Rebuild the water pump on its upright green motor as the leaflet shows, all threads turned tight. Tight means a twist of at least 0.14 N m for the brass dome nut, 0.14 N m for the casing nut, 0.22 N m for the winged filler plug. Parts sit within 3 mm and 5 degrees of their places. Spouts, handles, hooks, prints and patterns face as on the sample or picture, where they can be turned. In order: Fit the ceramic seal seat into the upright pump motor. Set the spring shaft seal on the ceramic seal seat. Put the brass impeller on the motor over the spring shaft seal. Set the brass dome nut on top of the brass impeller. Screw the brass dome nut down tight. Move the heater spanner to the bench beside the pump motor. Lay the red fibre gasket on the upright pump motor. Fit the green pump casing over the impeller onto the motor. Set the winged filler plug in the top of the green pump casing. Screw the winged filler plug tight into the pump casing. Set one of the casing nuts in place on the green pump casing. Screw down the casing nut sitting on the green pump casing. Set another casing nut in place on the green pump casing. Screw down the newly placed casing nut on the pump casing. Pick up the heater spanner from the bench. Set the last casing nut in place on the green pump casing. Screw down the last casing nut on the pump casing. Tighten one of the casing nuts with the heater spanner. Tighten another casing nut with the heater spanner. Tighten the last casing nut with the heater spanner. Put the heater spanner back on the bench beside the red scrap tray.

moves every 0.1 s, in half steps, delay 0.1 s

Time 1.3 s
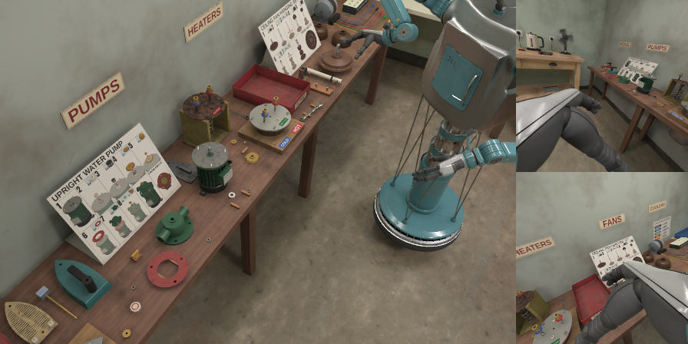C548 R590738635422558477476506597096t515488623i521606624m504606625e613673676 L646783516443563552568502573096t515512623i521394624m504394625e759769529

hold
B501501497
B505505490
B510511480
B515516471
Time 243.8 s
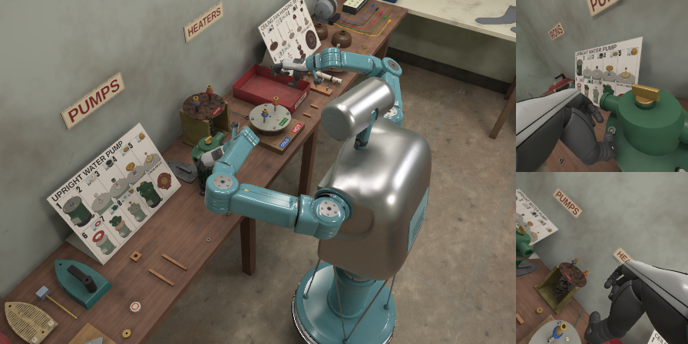C548 R518750597460590515415457532032t516514609i516580609m506543575e619746607 L450789520477592533589506545013t521476612i518439608m506456575e468737446

L525508496t495491494
L524504504t495490493
L517496509t499497498
L506498503t499500500
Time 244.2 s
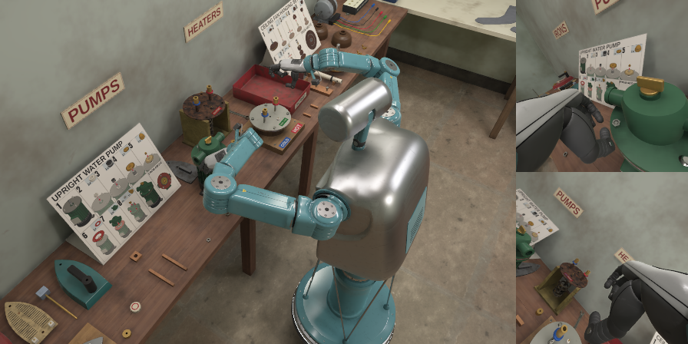C548 R516750597460591515415458532032t516514609i516580609m506543575e619746607 L453790519476592532588506548004t518466606i518438608m506456575e468738447

Lt500501501
hold
Lt500501500
hold
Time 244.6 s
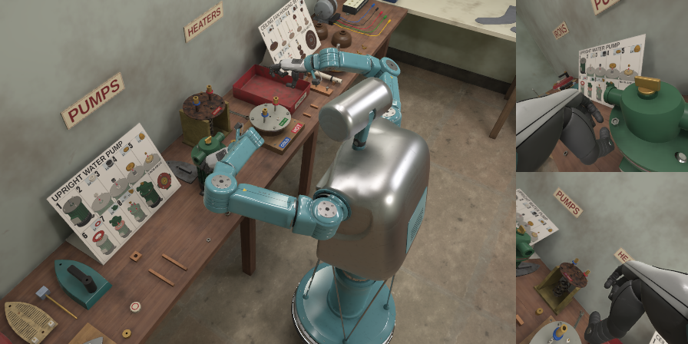C548 R516750597460591515415458532032t516514609i516580609m506543575e619746607 L454790519476592532588506547005t518467606i518438608m506456575e469737447

hold
L506484491t500503501i500497500
L508470479500502500500t500504501i500496500
L504490454496514497500t500504500
L495524430490528496500i499498500e490496411
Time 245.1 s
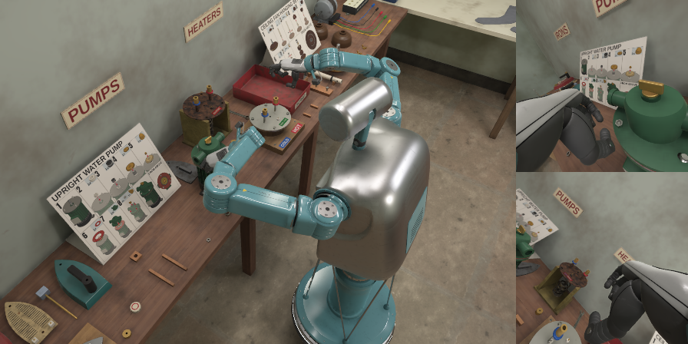C548 R516750597460591515415458532032t516514609i516580609m506543575e619746607 L455786517477592532588506547008t518469607i518436608m506456575e468736445

L490550413488538496500
L487560409488544496500
L487568405487546496500
L487570405487544496500
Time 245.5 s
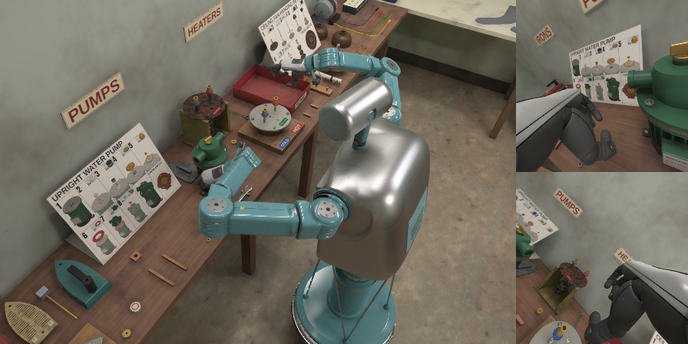C548 R516750597460591514415457532032t516514609i516580609m506543575e619746607 L453795500487595529597507522012t518472606i517434608m506456575e467738422

L487568405488540496500e539524383
L487568407488536496500
L488570411488536496500
L489572419488538496500
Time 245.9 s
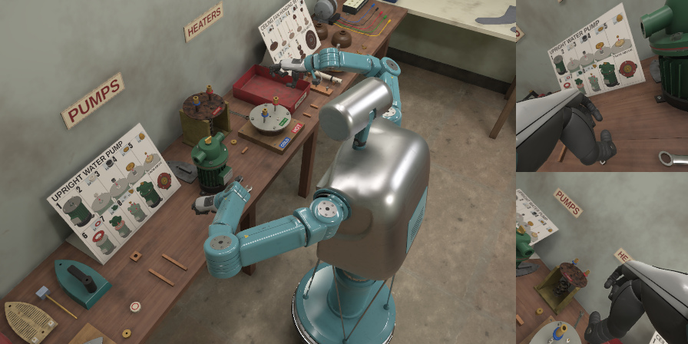C548 R516750597460590515415457532032t516514609i516580609m506543575e619746607 L451810480497597523600505492012t518472606i517434608m506456575e475744396

L491558444488536498500
L495538471490530498500
L497524491494520497500
L498514500498510498500
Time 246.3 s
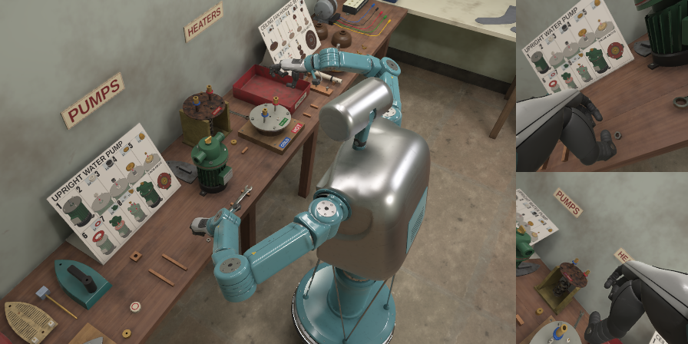C548 R516750597460591515415458532032t516514609i516580609m506543575e619746607 L449822467504599514594501466012t518472606i517434608m506456575e482747384

L500506500
hold
hold
hold
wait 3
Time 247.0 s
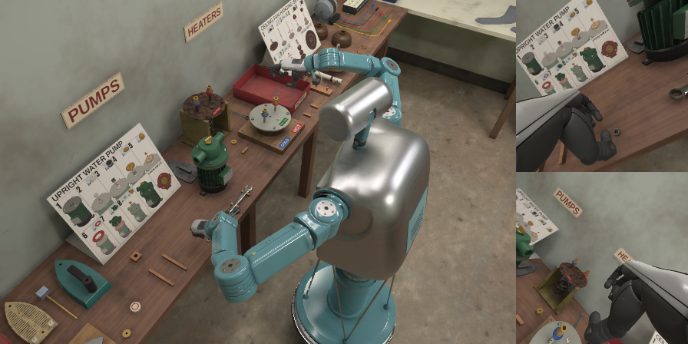C548 R516750597460591515415458532032t516514609i516580609m506543575e619746607 L449824467506599513593500462012t518472606i517434608m506456575e482748384

L500506502500512500500
L501512504500528502500
L501518506498542502500
L503522509498550500500
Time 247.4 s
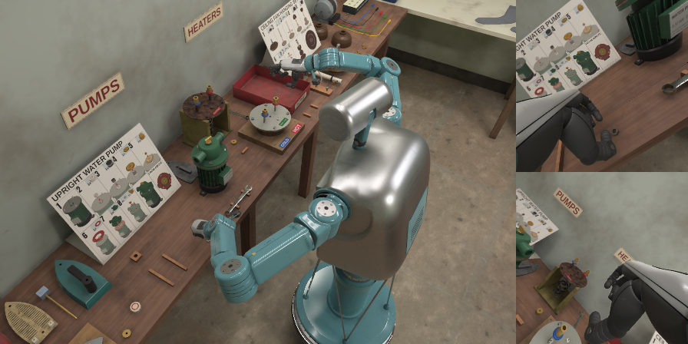C548 R516750597460591515415458532032t516514609i516580609m506543575e619746607 L450826467507599512586500450012t518472606i517434608m506456575e482748384

L503524509500554498500e495504507
L501524506500552500500e495510507
L499524506500538502500e492510511
L501524504500522500500e492508511
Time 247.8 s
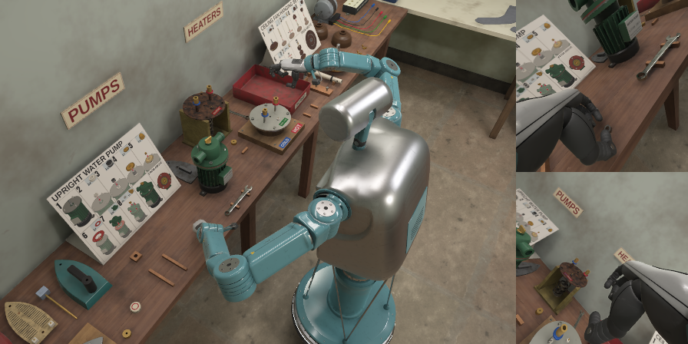C548 R516750597460591515415458532032t516514609i516580609m506543575e619746607 L450831469511599508562500422012t518472606i517434608m506456575e481749385

L502522502500510500500
L500520500t500497500i500503500
L500512500t500495500i501505500
hold
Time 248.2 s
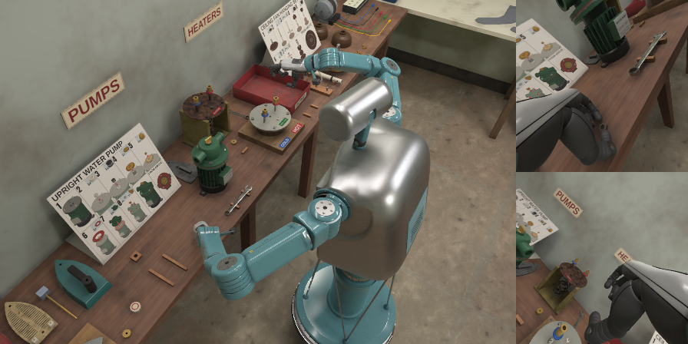C548 R516750597460590515415457532032t516514609i516580609m506543575e619746607 L450834469511599508557500418010t518471606i518436607m506456574e480750387

Li501505500
Li500504501
Li500504501
Lt500498501i500504501
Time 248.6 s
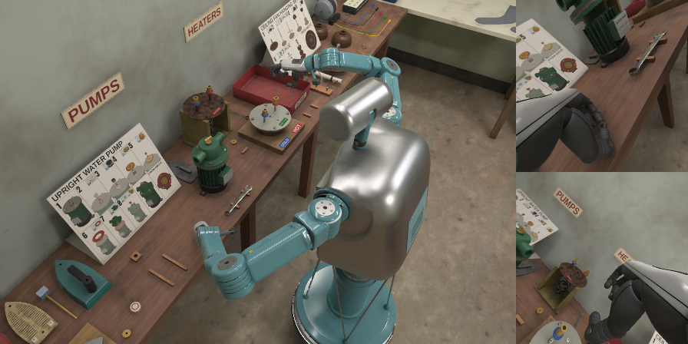C548 R516750597460591515415457532032t516514609i516580609m506543575e619746607 L450834469511599508557500418004t518467606i518441607m506456574e480750387

Lt500501500i500501500
Lt501497498i501503498m500500498
L503512494t501493497i501506496m500500497
Lt501492497i501507496m500500497
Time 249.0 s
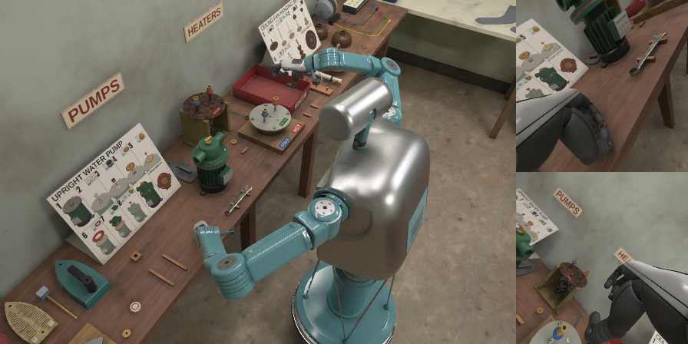C548 R516750597460591515415458532032t516514609i516580609m506543575e619746607 L450834470511599508557500418003t518467605i519442607m507456574e480750387

Li501508497m500500497
Lm500500497
Lm500500497
Lm500500497
L501510496
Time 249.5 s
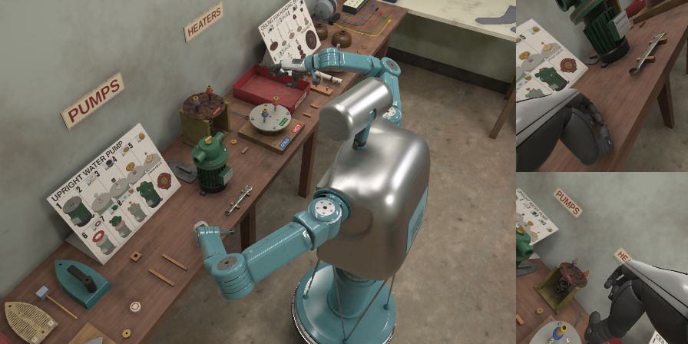C548 R516750597460591515415457532032t516514609i516580609m506543575e619746607 L450834470511599508557501418002t518466605i518442607m507456569e480750387

L501502496i502509496m500500497
L501492496
L502474502500502500500m500500497
L502454512500506500500t500494497i501507496m500500497
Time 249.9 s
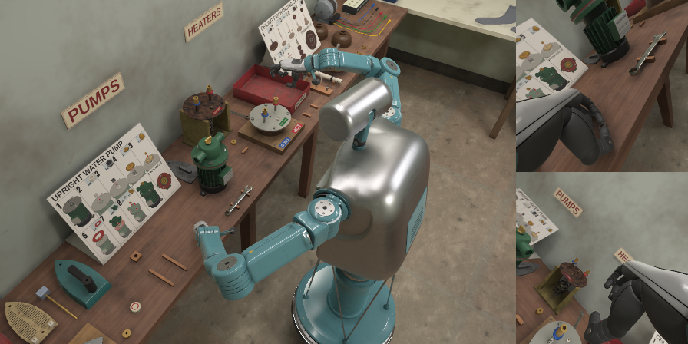C548 R516750597460591515415458532032t516514609i516580609m506543575e619746607 L450833469511599507557500418002t518466606i519442608m507456566e480750387

L503428531500514500500t500497498i500504498
L504408547500520500500t500498499m500499498
L506392560500526500500
L508388562498528500500e478458537
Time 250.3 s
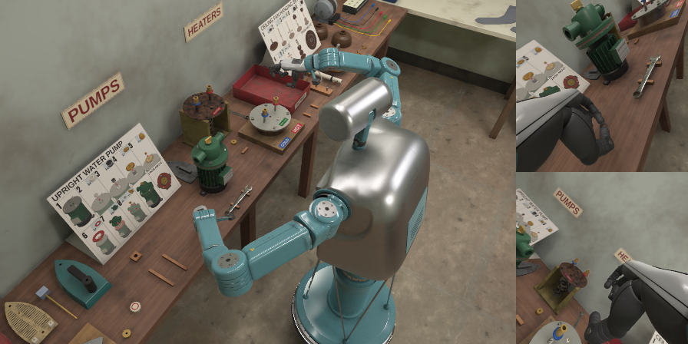C548 R516750597460591515415457532032t516514609i516580609m506543575e619746607 L451817477512599506547500412002t518466606i519442608m507455563e480746387

L508386564498528498500e477454543
L508386564500528498500e478458545
L508386562500528498500e480460549
L506386562500526500500e480458558
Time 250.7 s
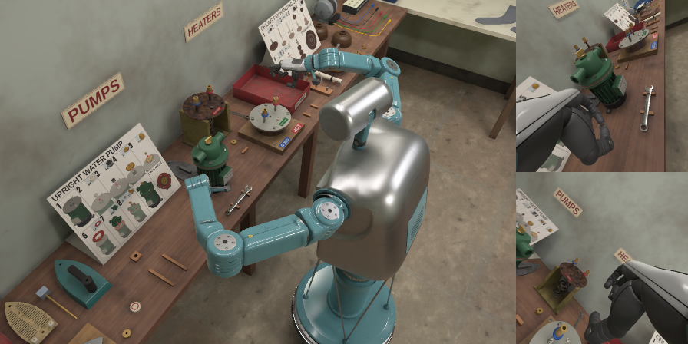C548 R516750597460591515415458532032t516514609i516580609m506543575e619746607 L453792490513599503527500404003t518466606i519442608m507455562e475737396

L506388564500526500500e481460566
L506394560500526500500e485462566
L507416546500520500500e491468557
L505440533500514500500e495478540
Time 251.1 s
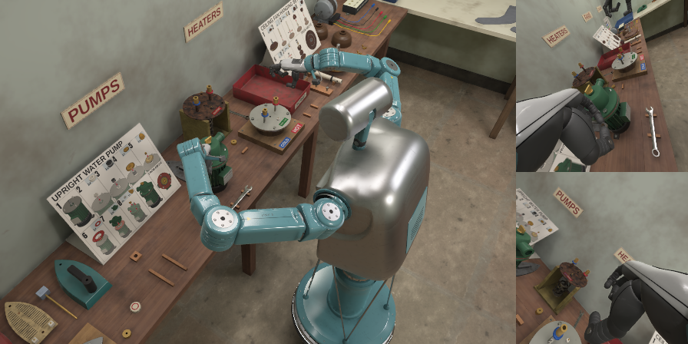C548 R516750597460591515415458532032t516514609i516580609m506543575e619746607 L454769503513599500508499400003t518466606i519442608m507455562e471728410

L501470516e498488522
Le499498506
hold
L500502500502500500500
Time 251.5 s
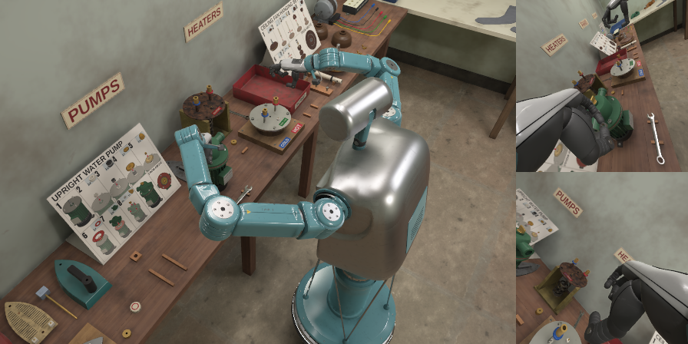C548 R516750597460591515415458532032t516514609i516580609m506543575e619746607 L455763506513599500504499400003t518466606i519442608m507455562e471725415

hold
hold
B501501499
B505506491
B512515476
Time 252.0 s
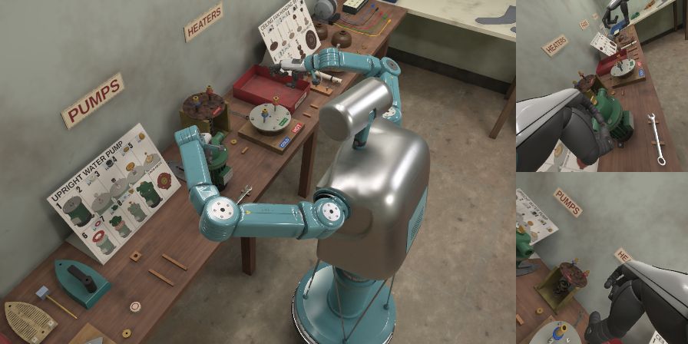C548 R516750597460591515415458532032t516514609i516580609m506543575e619746607 L455763506513599500504500400003t518466606i519442608m507455562e470726415

B521525460
L496502499 B529534447
B534539438
B536541434
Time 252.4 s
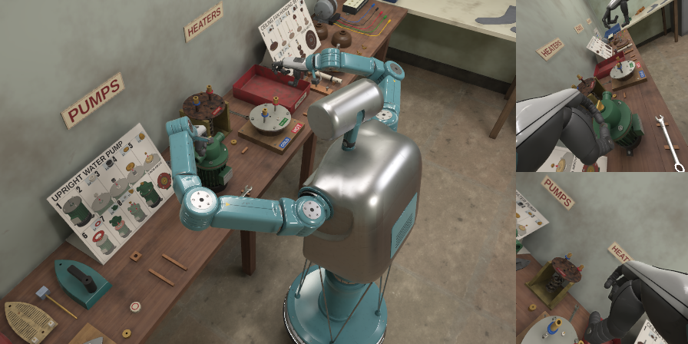C548 R519750601462590519419457541032t516514609i516580609m506543575e622746599 L447763518513599499492500400003t518466606i519442608m507455562e453726426

B535541435
B532537441
B527531450
B520523463
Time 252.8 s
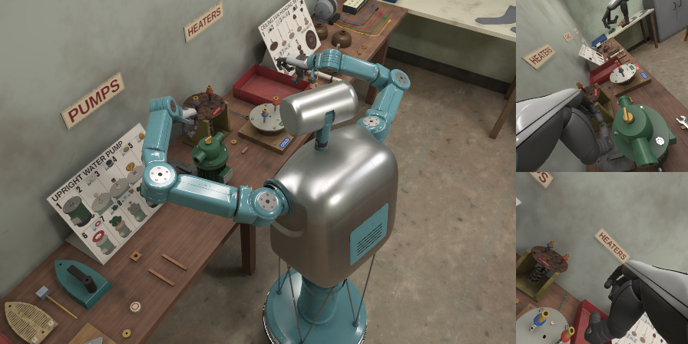C548 R523750608467591526429457556032t516514609i516580609m506543575e624746585 L436763540513599496473500404003t518466606i519442608m507455562e424725449

L502498500500500500500 B511512480
L502498498
hold
hold
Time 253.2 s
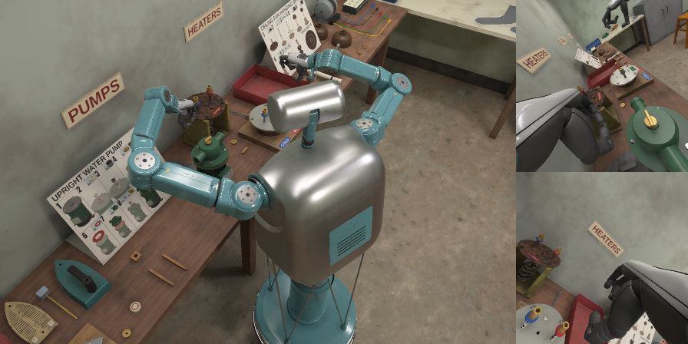C548 R525750610469591528433458561032t516514609i516580609m506543575e624746580 L433763549513599495466500406003t518466606i519442608m507455562e415725459

hold
hold
hold
L500506500
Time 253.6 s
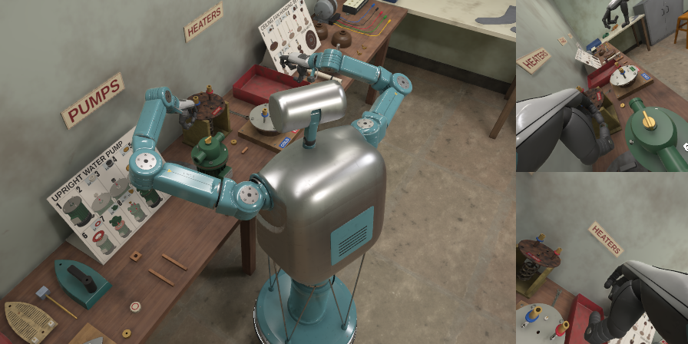C548 R525750610468591528433458561032t516514609i516580609m506543575e624746581 L434763549513599495466500406003t518466606i519442608m507455562e415726458

L500516500
L500526500
L500534498
L498554498
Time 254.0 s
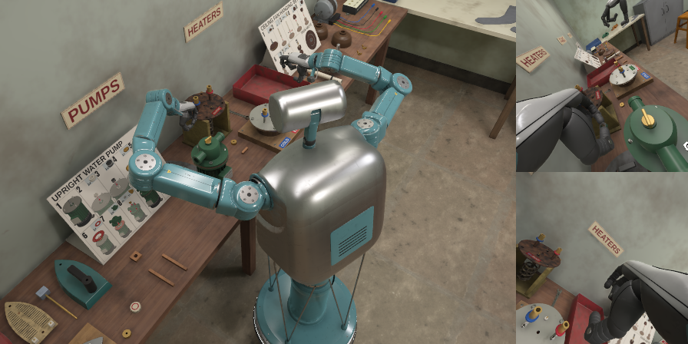C548 R525750610468591528433458561032t516514609i516580609m506543575e624746581 L434766549513599495466500406003t518466606i519442608m507455562e415727458

L498574498
L498574498e494526497
L498562498e496518497
L498538500
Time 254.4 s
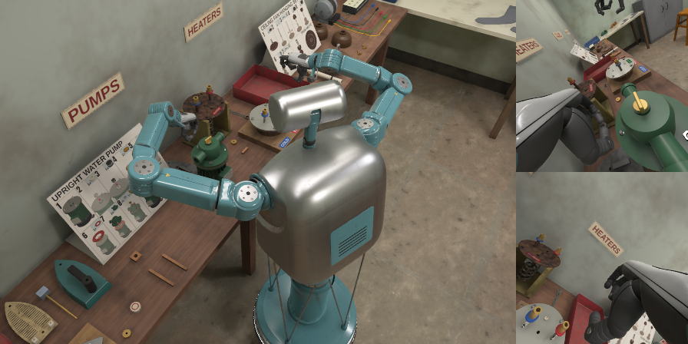C548 R525750610468591528433458561032t516514609i516580609m506543575e624746581 L434780548513599495466500406003t518466606i519442608m507455562e413732457

L500520500
L500506500
hold
hold
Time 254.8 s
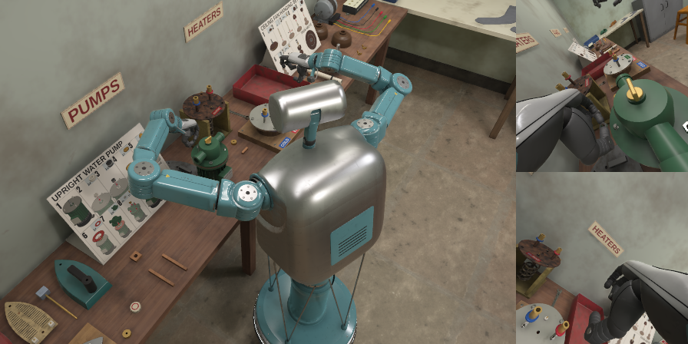C548 R525750610468591528433458561032t516514609i516580609m506543575e624746581 L434785548513599495466500406003t518466606i519442608m507455562e413734457

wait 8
L502500500
hold
hold
hold
L511506498500500498500
L519510493t499498499
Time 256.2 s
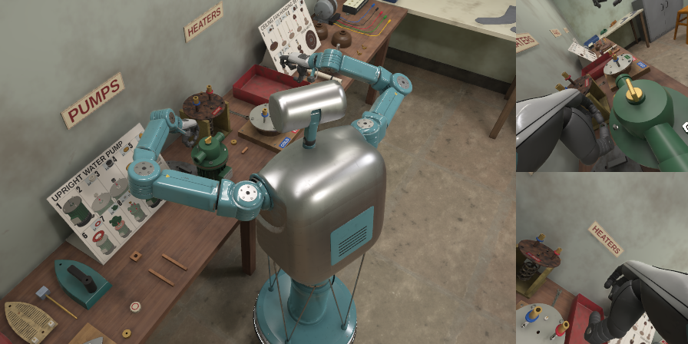C548 R525750610468591528433458561032t516514609i516580609m506543575e624746581 L434785548513599495466500406003t518466606i519442608m507455562e413734457

L517514493
L511516494
L507516497
L502512498
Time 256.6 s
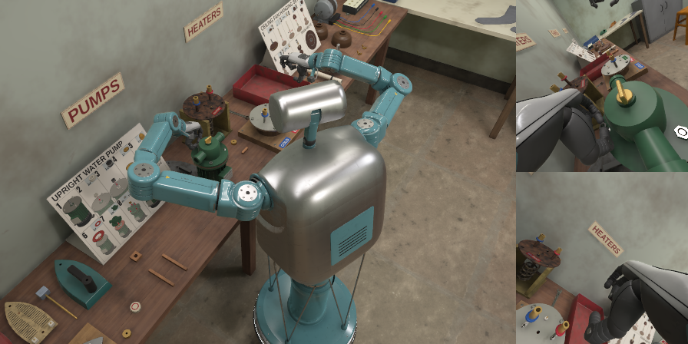C548 R525750610468591528433458561032t516514609i516580609m506543575e624746581 L437788547513599495466500406003t518466606i519442608m507455562e413735456

L500506500500506500500
L500504500500512500500t500497498i501505498
L500504500500520500500t500496497i501506497
L500504502500524500500t500495497
